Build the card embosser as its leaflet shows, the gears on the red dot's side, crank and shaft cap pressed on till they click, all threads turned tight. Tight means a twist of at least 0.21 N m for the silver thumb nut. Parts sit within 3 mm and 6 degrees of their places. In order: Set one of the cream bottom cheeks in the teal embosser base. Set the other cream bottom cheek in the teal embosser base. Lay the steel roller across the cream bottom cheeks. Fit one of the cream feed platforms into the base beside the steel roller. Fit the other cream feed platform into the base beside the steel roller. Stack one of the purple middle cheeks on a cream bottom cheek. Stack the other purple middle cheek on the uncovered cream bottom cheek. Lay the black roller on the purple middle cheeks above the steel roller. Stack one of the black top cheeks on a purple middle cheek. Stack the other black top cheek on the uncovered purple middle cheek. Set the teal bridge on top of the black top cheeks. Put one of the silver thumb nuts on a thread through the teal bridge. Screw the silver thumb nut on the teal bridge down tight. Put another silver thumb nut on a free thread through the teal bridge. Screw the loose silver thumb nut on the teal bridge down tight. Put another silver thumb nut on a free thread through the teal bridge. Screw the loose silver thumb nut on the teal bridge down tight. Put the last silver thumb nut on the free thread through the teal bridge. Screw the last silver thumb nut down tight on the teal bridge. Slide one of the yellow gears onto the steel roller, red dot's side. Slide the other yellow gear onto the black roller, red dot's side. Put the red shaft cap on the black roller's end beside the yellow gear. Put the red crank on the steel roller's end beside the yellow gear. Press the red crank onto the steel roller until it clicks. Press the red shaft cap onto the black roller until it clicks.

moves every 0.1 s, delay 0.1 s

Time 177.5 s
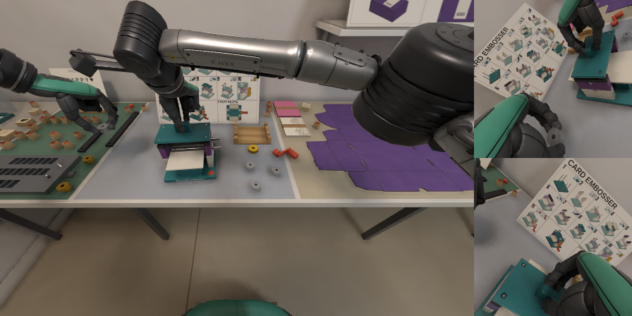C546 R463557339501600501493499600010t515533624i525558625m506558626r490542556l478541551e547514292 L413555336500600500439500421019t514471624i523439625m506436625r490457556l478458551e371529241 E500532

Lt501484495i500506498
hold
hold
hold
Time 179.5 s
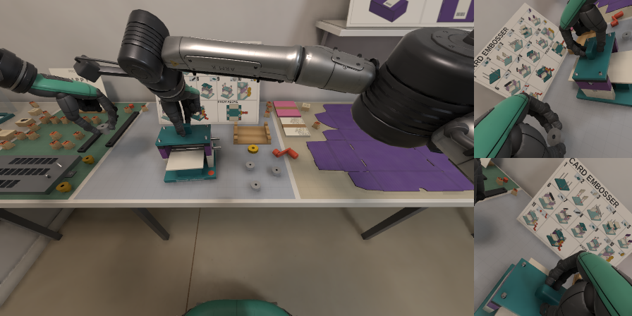C546 R464558339501600501493499600025t515526625i523566626m506567626r490541563l479539556e548515292 L413555336500600500439500421019t515471624i524439625m506437625r490457556l478458551e371529241 E500532

R510468497500497500500r500500502
R525464492500495500500
R540471487500494500500r500500502l501500501
R549481484500493500500
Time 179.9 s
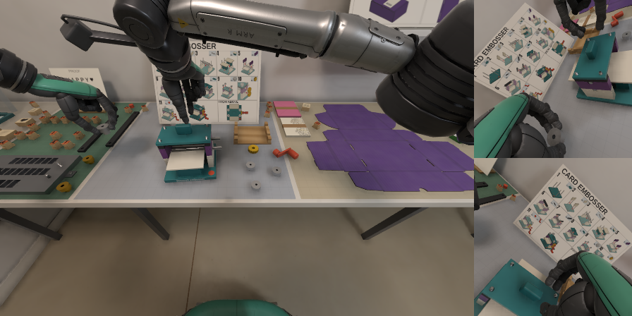C546 R470546337501600501489499599024t515527625i523566626m506567626r490541565l478539559e553510291 L413556336500600500439500421019t515471624i524439625m506437625r490457556l478458551e372529241 E500532

R554491483500493500500
R555496482500493500500
R555498482499493500500
R555499482499493500500
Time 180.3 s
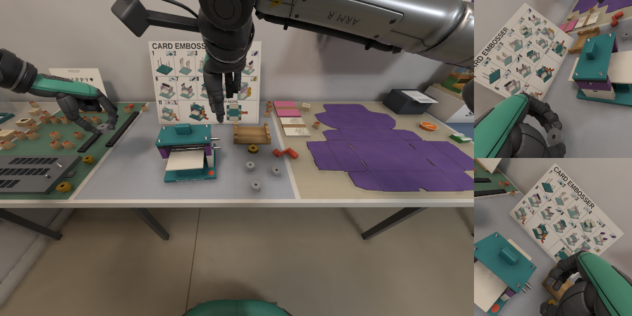C546 R492542329501600502479498598024t515527625i523566626m506567626r490541566l479539559e576510287 L413556336500600500439500421019t515471624i524439625m506437625r490457556l478458551e371529241 E500532

R555499482499494500500
R555498482499494499500
R555495482499493499500
R555494482499493499500
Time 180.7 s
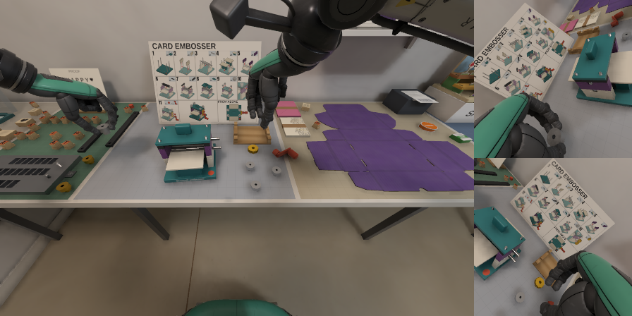C546 R514541322500600501470499595024t515527625i523566626m506567626r490541566l479539559e598515275 L413555336500600500439500421019t515471624i524439625m506437625r490457556l478458551e371529241 E500532

R555493482499493500500
R554491483499493500500
R554490483499493500500
R553491483499493500500
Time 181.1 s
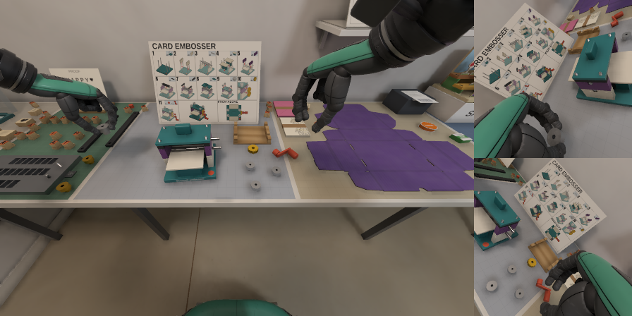C546 R536538314500600501461499592024t515527625i523566626m506567626r490541566l479539559e615520257 L413555336500600500439500421019t515471624i524439625m506437625r490457556l478458551e371529241 E500532

R547494484500494500500
R538496487500495500500
R525498492
R512499497499499499500
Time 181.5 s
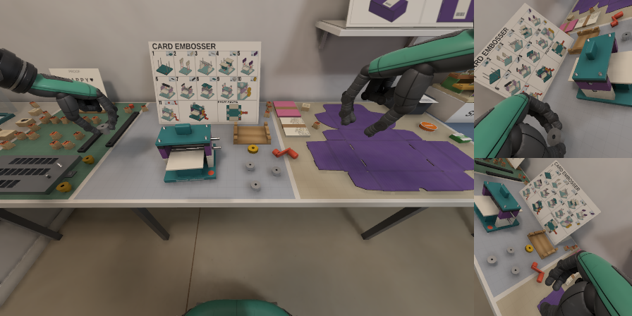C546 R554536308499600501454499589024t515527625i523566626m506567626r490541566l479539559e623524238 L413555336500600500439500421019t515471624i524439625m506437625r490457556l478458551e371529242 E500532

hold
Lt502483495i498506498
R500499500500500500500
L507497499500498500500
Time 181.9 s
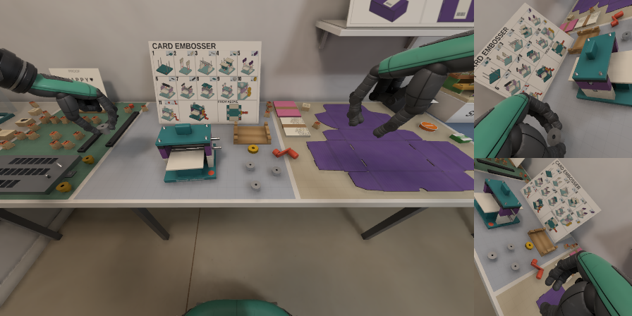C546 R556536307500600500453500588024t515527625i523566626m506567626r490541566l479539559e624524235 L413556336500600500439500421019t516471624i524439625m506437625r490457556l478458551e371529241 E500532

L518493499500494500500
L532489499500490500500
R500500500 L543487498500486500500
L550488497500484500500
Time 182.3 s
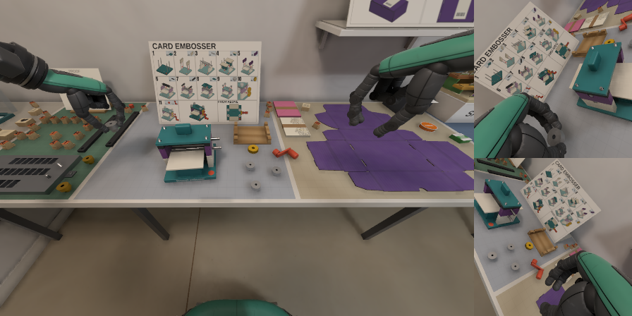C546 R556535307500600500453500588024t515527625i523566626m506567626r490541566l479539559e624524235 L422553336500600500447500415019t516471624i524439625m506437625r490457556l478458551e372529243 E500532

L553489497500483500500
L553492498500483500500
L554495498500483500500e518494536
L554498498500483500500e522492538
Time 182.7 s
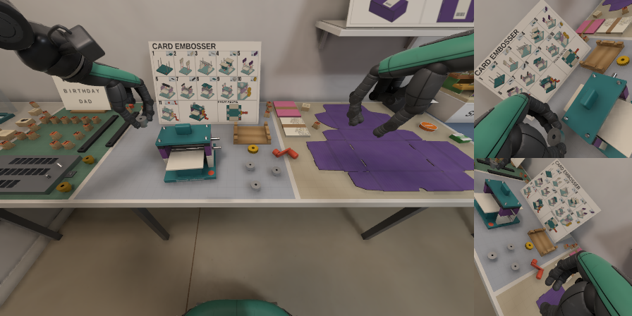C546 R556535307500600500453500588024t515527625i523566626m506567626r490541566l479539559e624524235 L441549334500600500466500406019t516471624i524439625m506437625r490457556l478458551e376528254 E500532

L554501497500482500500
L553504497500483500500
L551507498500483500500
L545508498500485500500
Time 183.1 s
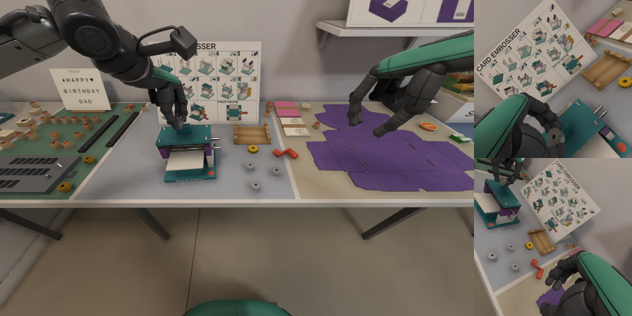C546 R556536308500600500453500588024t515527625i523566626m506567626r490541566l479539559e624524235 L465550333500600500493500400019t516471624i524439625m506437625r490457556l478458551e387525270 E500532

L537507498501488500500e531495526
L524505498501492500500
L510502499
hold
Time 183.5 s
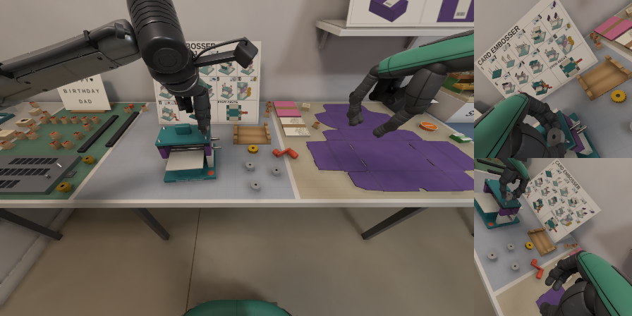C546 R556536307500600500453500588024t515527625i523566626m506567626r490541566l479539559e624524235 L478552332500600501508501400019t516471624i524439625m506437625r490457556l478458551e400524281 E500532

hold
Lt500483495
hold
L500502500
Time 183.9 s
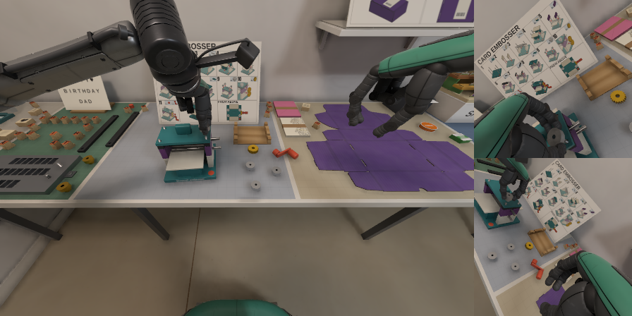C546 R556536307500600500453500588024t515527625i523566626m506567626r490541566l479539559e624524235 L479552332500600501508501400019t516471624i524439625m506437625r490457556l478458551e401524282 E500532

L500504500
L500505500
L500504500500500501500
L500504500
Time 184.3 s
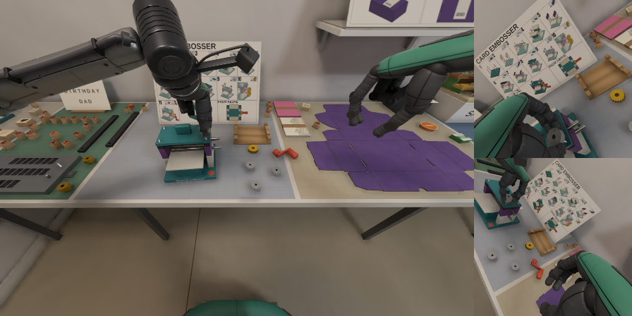C546 R556536307500600500453500588024t515527625i523566626m506567626r490541566l479539559e624524235 L479554332500600501508501400019t516471624i524439625m506437625r490457556l478458551e401524282 E500532

L500504500
L500504499
L499503499
L499503500
